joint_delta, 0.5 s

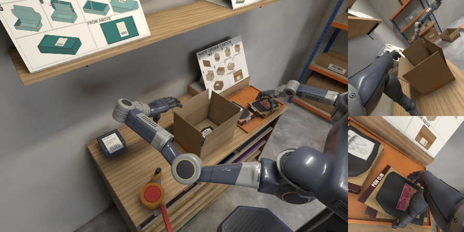R joints 86 68 -100 92 47 -49 33, 485 -442 47, 0 -1 -100, 97 -26 0, 96, tips 15 -23 117, 21 112 121, 4 113 123, -12 109 121, -28 102 104. L joints 36 85 -51 27 114 -108 -87, 587 270 283, 0 -37 -93, 0 93 -37, 96, tips 15 36 106, 21 -129 107, 4 -130 108, -12 -131 104, -31 -125 83. Torso joints 599. Base. Camera 74 647 932, 55 -45 -70, -63 -78 0

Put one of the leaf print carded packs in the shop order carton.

R495563552539572436497500t500508503i500493503m500495501r500499500l500502499 L501500500502500500501500t500500500i500500500m500500500r499499500l500500500 B500500500
